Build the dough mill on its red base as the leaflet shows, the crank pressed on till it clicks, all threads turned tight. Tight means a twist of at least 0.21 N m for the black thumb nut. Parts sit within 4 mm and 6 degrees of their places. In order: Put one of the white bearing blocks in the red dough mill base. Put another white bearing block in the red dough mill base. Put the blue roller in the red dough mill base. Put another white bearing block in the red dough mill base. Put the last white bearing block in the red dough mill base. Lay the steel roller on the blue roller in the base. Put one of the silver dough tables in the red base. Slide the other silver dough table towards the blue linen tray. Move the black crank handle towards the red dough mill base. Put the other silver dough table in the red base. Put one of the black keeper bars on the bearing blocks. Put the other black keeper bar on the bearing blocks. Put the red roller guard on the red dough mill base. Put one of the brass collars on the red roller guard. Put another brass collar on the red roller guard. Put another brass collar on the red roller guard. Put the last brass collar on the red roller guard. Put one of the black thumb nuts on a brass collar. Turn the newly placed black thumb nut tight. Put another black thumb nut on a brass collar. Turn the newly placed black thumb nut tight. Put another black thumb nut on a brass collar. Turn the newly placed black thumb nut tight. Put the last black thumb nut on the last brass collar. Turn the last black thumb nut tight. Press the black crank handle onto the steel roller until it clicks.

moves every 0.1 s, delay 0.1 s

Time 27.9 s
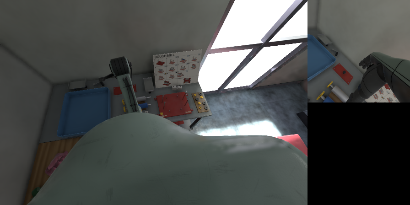C563 R451652366500600500466500594115t519487648i527625649m505626650r484626645e484657283

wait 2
Ri501500500m501500500r500488501
Ri502500500m502500500r500451492
Ri503500500m502500500r502430465
Rm502500500r503442438
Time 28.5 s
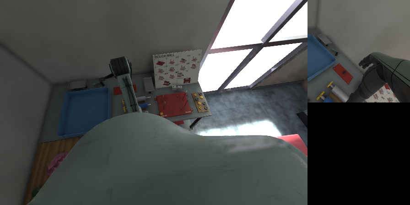C563 R451652366500600500466500594115t519487648i529625649m507626650r483574635e484657283

Rr503474446
hold
Rr500500492
Ri500499500
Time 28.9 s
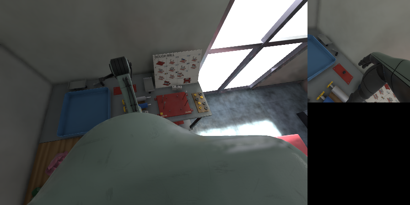C563 R451652366500600500466500594115t519487647i530625649m508626650r486548581e484657283

R500506497500496500500t500504501i500494501m500496500
R500517492500490500500t500507501i500491501m500493500
R499530486500482500500t500509501i500489500m500490500
R499542480500474500500t500510500i500490500m500490500
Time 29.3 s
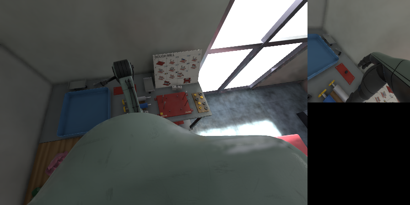C563 R450659363500600500452500588103t520494649i530615650m508619650r486548580e487659278

R499550477499470500500t500510500i500490500m500489500
R499553475499468500500t500511500i500490500m500489500
R499555474500466500500t500511500i500489500m500489500
R499556474500466500500t500511500i500489500m500489500
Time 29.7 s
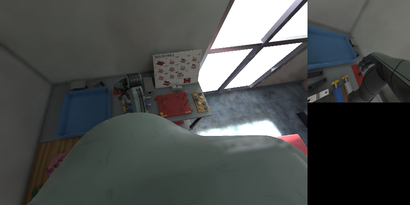C563 R450685351502600500413501549073t520509649i530599650m508603650r486548580e492663265

R499556475499467500500t500511500i500489500m500489500
R498555475499467500500t500510500i500490500m500489500
R499553477500469500500t500510500m500490500
R499550479500472500500t500509500i500495500m500495500
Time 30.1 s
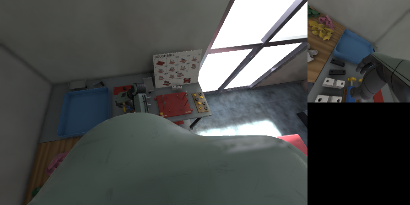C563 R449707341502600500400502507050t520521649i530589650m508590650r486548580e493664261

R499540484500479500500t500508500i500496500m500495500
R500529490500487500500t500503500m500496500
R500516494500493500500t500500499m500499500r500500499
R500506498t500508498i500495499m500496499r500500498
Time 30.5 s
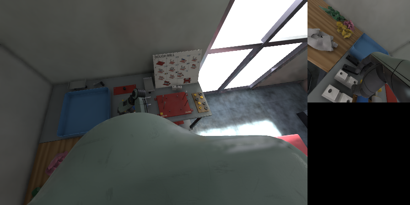C563 R449720336502600501401502484039t520527648i530585650m508586650r486548580e493663261

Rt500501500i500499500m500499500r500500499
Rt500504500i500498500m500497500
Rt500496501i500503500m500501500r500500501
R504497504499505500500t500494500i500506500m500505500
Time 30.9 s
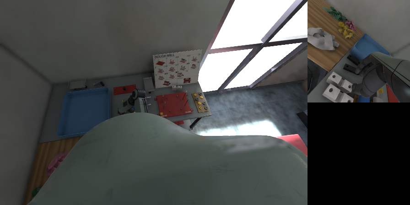C563 R449720336502600501401502484034t520530648i530583650m508583650r487548579e493663261

R510492510498512500500t500490500i500509500m500509500
R518490518496521500500t500489500i500510500m500510500
R526491525495530501500t500489500i500511500m500511500
R532492530494536501500t500489500i500511500m500511500
